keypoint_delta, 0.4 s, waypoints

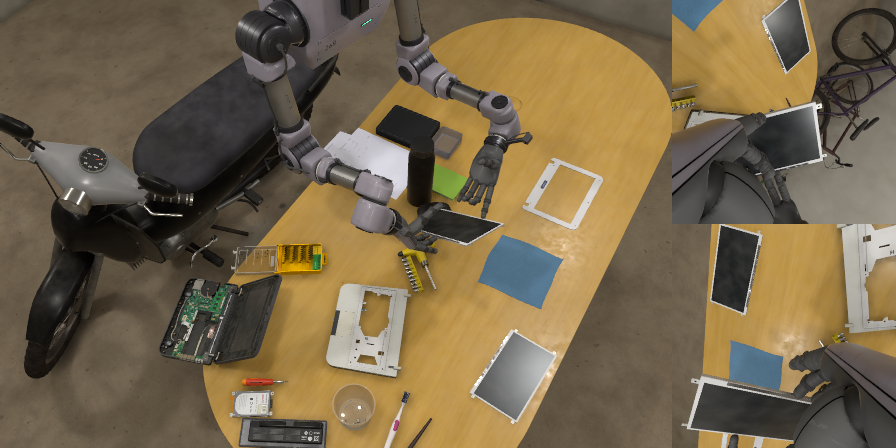R 172 1328 968, 85 15 50, -5 98 -22, 96, tips 15 -12 123, 28 125 114, 5 105 128, -16 107 121, -40 102 103. L 286 1295 1071, -54 -42 -73, 7 -89 46, 96, tips 15 12 123, 31 -148 92, 5 -99 125, -15 -98 122, -44 -122 86. Base. Camera 1695, -5 80 59, 100 6 0

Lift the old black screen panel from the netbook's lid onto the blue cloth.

R502501501498495499502495501t500500500i500500500m500492502r500500500 L493502495508493506497490503t500500500i498514515m500501500r500500500l500500500 B486544608
